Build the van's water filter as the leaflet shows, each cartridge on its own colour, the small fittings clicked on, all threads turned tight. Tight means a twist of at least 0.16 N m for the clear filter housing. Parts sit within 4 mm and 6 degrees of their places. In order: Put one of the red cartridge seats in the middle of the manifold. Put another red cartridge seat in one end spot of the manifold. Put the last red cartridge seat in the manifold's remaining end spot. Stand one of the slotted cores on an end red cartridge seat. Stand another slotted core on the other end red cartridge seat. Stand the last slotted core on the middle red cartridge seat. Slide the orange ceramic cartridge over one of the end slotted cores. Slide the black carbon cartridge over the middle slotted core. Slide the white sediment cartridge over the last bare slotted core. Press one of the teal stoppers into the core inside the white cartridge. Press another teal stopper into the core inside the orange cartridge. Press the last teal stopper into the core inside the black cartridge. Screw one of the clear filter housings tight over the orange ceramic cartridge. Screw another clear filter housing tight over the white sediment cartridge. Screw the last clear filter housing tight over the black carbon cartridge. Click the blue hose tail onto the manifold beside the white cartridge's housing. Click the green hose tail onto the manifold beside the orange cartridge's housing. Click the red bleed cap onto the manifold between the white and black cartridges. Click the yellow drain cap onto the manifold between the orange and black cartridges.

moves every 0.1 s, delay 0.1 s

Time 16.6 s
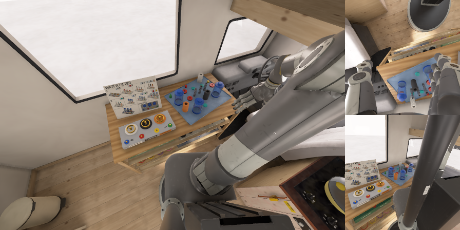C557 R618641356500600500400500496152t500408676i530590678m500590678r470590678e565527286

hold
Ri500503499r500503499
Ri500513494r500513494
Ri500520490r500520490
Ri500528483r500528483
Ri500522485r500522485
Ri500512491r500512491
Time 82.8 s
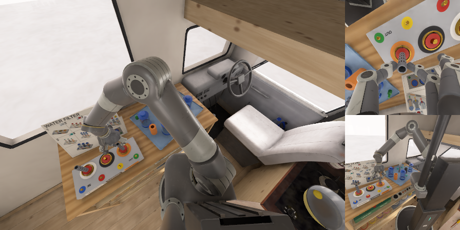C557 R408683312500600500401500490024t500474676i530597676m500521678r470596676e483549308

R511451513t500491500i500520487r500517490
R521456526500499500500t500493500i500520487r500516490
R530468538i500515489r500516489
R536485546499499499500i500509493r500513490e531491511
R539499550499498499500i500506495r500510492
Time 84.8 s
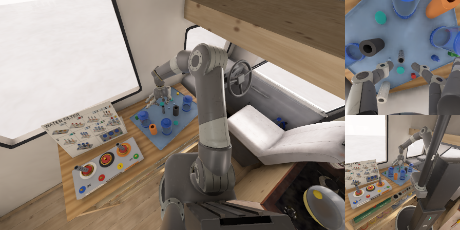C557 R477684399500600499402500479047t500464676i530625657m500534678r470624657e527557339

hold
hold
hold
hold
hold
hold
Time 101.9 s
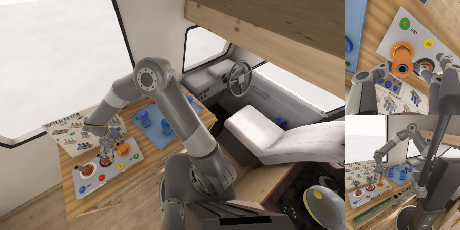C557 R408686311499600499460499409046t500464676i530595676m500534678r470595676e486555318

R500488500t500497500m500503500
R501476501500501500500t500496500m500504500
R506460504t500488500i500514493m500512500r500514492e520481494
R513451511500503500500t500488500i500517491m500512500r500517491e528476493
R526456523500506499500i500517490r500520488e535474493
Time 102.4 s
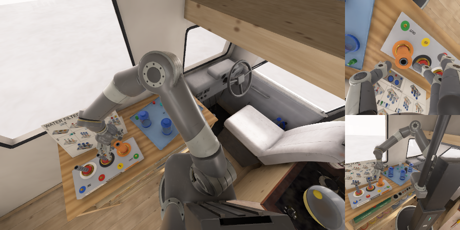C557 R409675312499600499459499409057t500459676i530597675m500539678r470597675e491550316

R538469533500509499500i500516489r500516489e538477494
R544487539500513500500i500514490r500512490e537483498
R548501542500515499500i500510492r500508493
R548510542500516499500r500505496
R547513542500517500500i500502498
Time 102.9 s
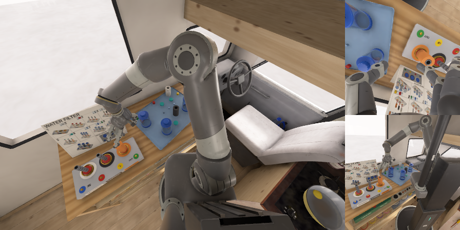C557 R432663332499600500439499420075t500450676i530622659m500548678r470622659e510538314

R548514541500517499500i500504496r500501499
R548514542500518499500
R547515542500518500500
R547515541500518500500i500503497
R547514541501518499500r500503497
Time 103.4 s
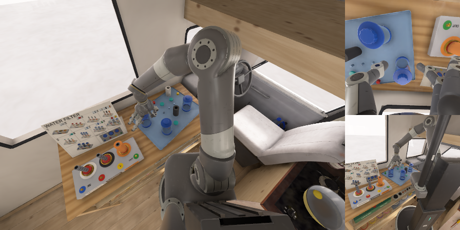C557 R458671356499600499416499446075t500450676i530621660m500548678r470621661e523538318

R548514541501518499500r500503497
R547514541500517500500i500503497
R547514541500517500500r500503497
R547515542501516499500r500503497
R546515541501514499500i500503497r500503497
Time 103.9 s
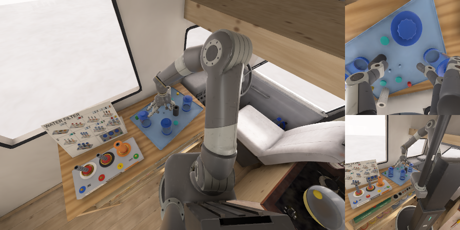C557 R482678376499600499403499474075t500450676i530620661m500548678r470619662e533542325

R544516538501512500500r500507494
R540518534501510500500i500503497
R528517524500507499500i500503497r500508493
R516515514500504499500i500503497r500503497
R506509506i500503497
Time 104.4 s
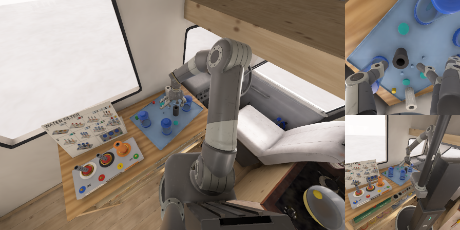C557 R504687396500600499400500496075t500450676i530618663m500548678r470624658e541551334

hold
Ri500505496
hold
hold
Ri500505496
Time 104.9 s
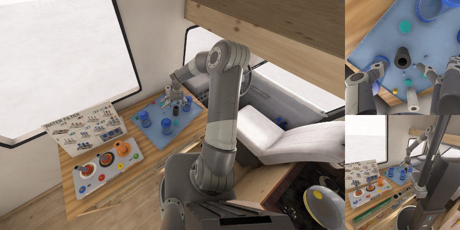C557 R506690397500600500400500497075t500450676i530620662m500548678r470625657e542553335

Ri500504496
hold
Ri500504496
hold
R500501500t500504500i500504496m500496500
R500505500t500505500m500495500
R500511501t500505500
R500516501t500505500m500495500
R499518500t500505500m500495500
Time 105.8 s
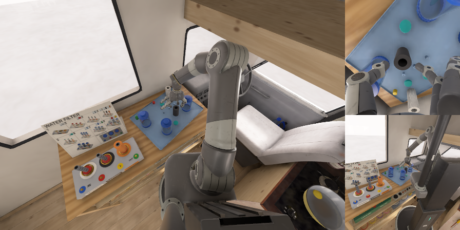C557 R506691397500600500400500497069t500453676i530620661m500545678r470625657e541554337

R499516500t500505500m500495500
R500513499t500505500m500495500
R500507500t500505500m500495500
R500503500t500505500m500495500
Rt500505500m500495500
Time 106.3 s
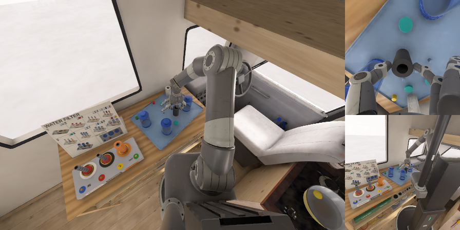C557 R506700398500600500400500497055t500460676i530620661m500538678r470625657e540558340

Rt500505500m500495500
Rt500505500m500495500
Rt500503499m500495499r500499501
Rt500507498i500501499m500488497r500494505
R500499500t500512497i500497502m500480494r500493506
R500491500t500513497i500494505m500479494r500492506
R500482499t500514497i500494504m500479494r500492506
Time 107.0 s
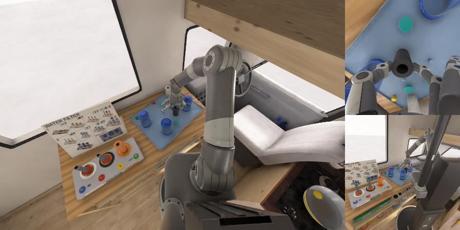C557 R506700398500600500400500497045t500464676i530617664m500533678r470620661e540558340

R500476499t500515496i500496503r500492506
R500475500i500497502r500492505
R500484500i500495503r500492505
Ri500497502m500479494r500492505
R501500501500500500500i500497502r500492505
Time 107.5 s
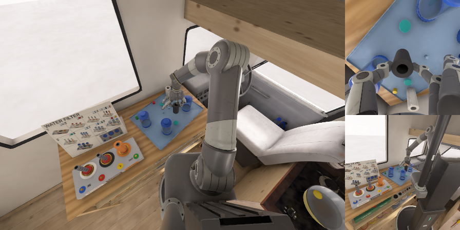C557 R506690398500600500400500497044t500465676i530610669m500532678r470609668e541552335

Ri500496502r500492505
R500498500i500498501r500493504
R500488499i500498501
R498476498i500497501
R492462493
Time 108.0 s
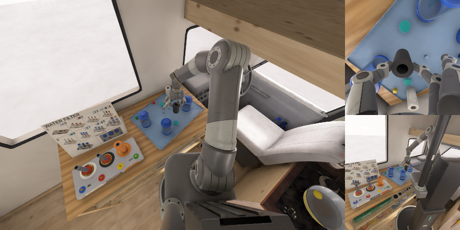C557 R506689397500600500400500497044t500465676i530604672m500532678r470599675e541551334

R483454486i500497502r500499500
R471457476i500495502
R461465467
R456474463i500498501r500498500
R454481462i500497501
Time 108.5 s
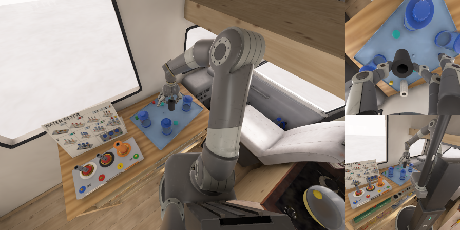C557 R494666387500600500400500497044t500465676i530597675m500532678r470596676e537539320

R453487461e485491485
R451491459499501500500
R452494459
R452495459
R451496460500500501500
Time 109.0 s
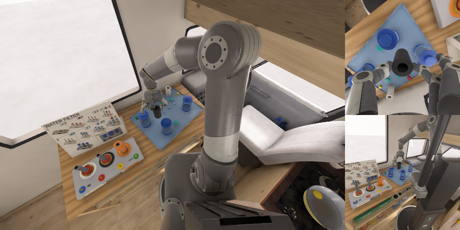C557 R467659365501600500400501498044t500465676i530594676m500532678r470594676e527533311

R451496460
R452496459
R452496459
R452496460
R452496459
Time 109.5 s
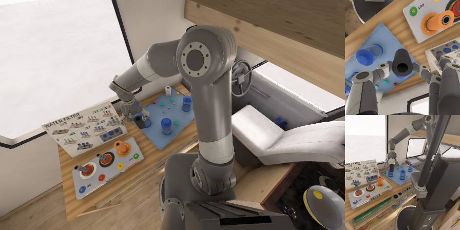C557 R440657342500600500400500498044t500465676i530594676m500532678r470594676e514533307

R451496459500501501500
R451496459
R452497460
R452497460
R452498459
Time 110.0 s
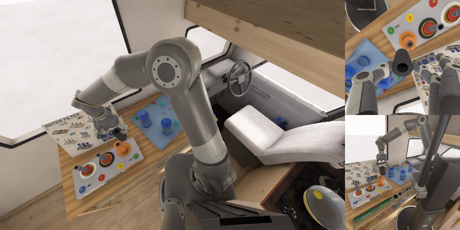C557 R413655320500600501400500499044t500465676i530594676m500532678r470594676e498538305

R452499459
R454500462
R460502467
R472505475
R483507485500501501500
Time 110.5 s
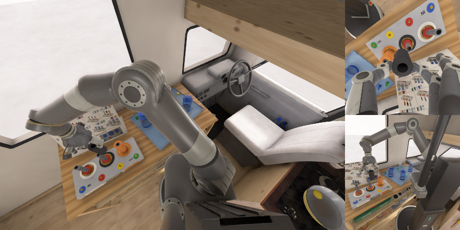C557 R387655298500600500400500499044t500465676i530594676m500532678r470594676e478548300

R493505495
hold
R501499501
hold
hold
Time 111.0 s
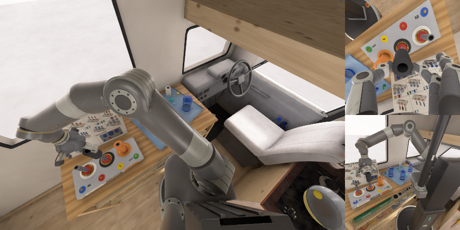C557 R382658294500600501400500500044t500465676i530594676m500532678r470594676e474551298

hold
hold
R500504499
R499510498
R500514500499499501500
R501517502498499502500
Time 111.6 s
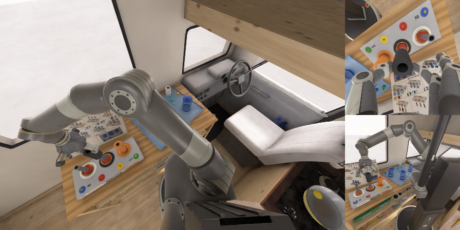C557 R382659294500600500400500500044t500465676i530594676m500532678r470594676e473552299

R502524502498500502500
R501531500
R500536499e489516508
R500536499e489518508
R501528500
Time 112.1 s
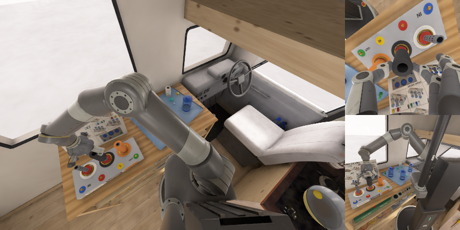C557 R382675294498600498400498499044t500465676i530594676m500532678r470594676e470558303

R501517500
R500507499
R500502500
hold
hold
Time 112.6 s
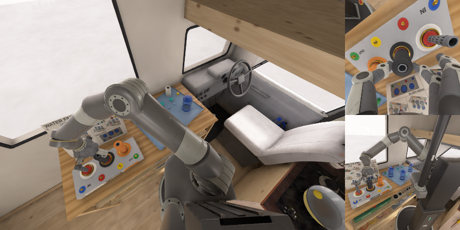C557 R382684294498600498400498499044t500465676i530594676m500532678r470594676e467562304

hold
Rt500507499m500489498
R501500500t500499500m500499500
Rt500498500m500501500
R500498500t500497500m500502500
R500489500t500497500m500503500
R501476502t500492500i500509496m500508500r500509496
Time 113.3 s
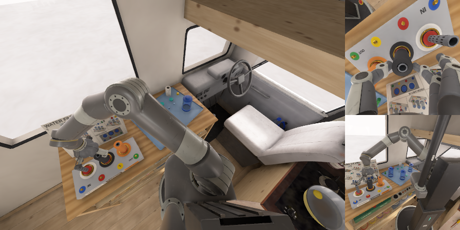C557 R382683294497600498400497499049t500462676i530594676m500535678r470594676e467562304

R507461510t500487500i500517491m500513500r500519490
R514454520t500489500i500520488r500518490
R523460535501499499500i500516489r500516489
R530472546i500514489m500503500r500513491
R533486552501499499500i500510492r500510493
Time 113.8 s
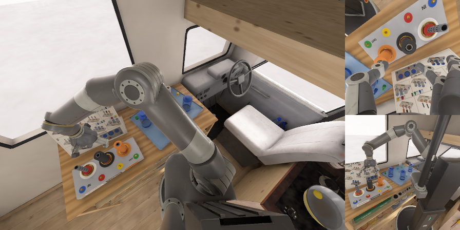C557 R390663306497600499400497498074t500450676i530615664m500547678r470615664e478551305

R535495555501499499500r500507495
R536502555501499499500i500504497
R535507555502498499500
R535509555502498500500r500502498
R535510554502498500500
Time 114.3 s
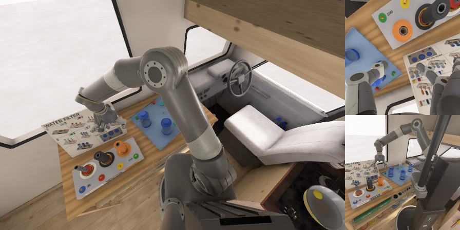C557 R409663336498600502400498495075t500450676i530625657m500548678r470623659e493546313

R535511554502498499500e519505520
R535512553502499499500
R534512554502499500500
R535510554502498500500
R535510554502498500500
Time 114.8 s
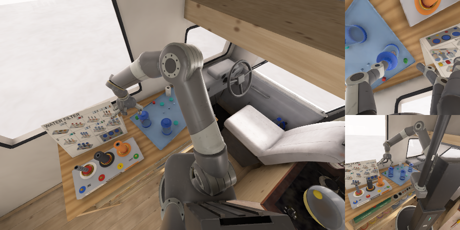C557 R429669366498600504400498491075t500450676i530625657m500548678r470623659e504548324

R535511554502498500500
R534511554503498500500
R534511553503498500500
R535511553502498499500
R535511554502498499500
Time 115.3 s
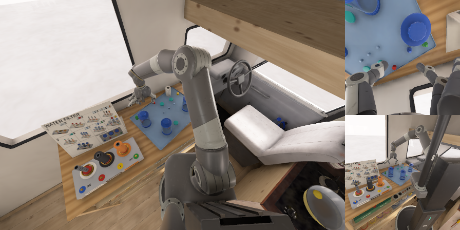C557 R448675397498600508401499487075t500450676i530625657m500548678r470623659e513555335

R535511554502498500500
R535511553502499501500
R535511554503499500500
R534512554503498500500
R533512553
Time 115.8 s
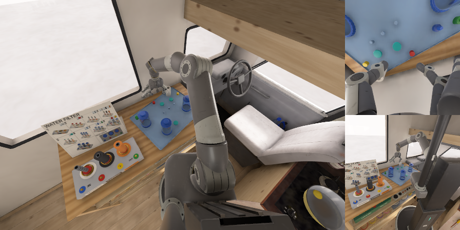C557 R466681424498599510401500484075t500450676i530625657m500548678r470623659e520569346

R534511553502499500500
R531511549502499500500
R528511543502499500500
R521509533
R514507522502500500500
